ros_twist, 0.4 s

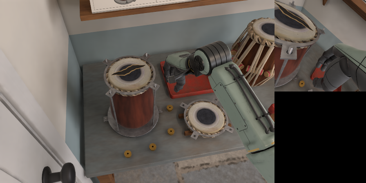R 540 227 188, 1 1 -100, 94 33 1, 31, tips 20 31 148, 31 81 150, 8 82 150, -13 48 80. Base. Camera 32 329 795, 61 4 -79, 2 -100 -3

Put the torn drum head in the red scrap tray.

twist: {linear: {x: -0.009, y: 0.068, z: 0.243}, angular: {x: -0.01, y: 0.01, z: -0.18}}
gripper: {position: 0.031}
thumb: {thumb_x: 0.000, thumb_y: 0.000, thumb_z: 0.000}
index: {index_x: 0.000, index_y: 0.000, index_z: 0.000}
middle: {middle_x: 0.000, middle_y: 0.000, middle_z: 0.000}
ring: {ring_x: 0.000, ring_y: 0.000, ring_z: 0.000}
cmd_vel: {linear: {x: 0.000, y: 0.000}, angular: {z: 0.000}}
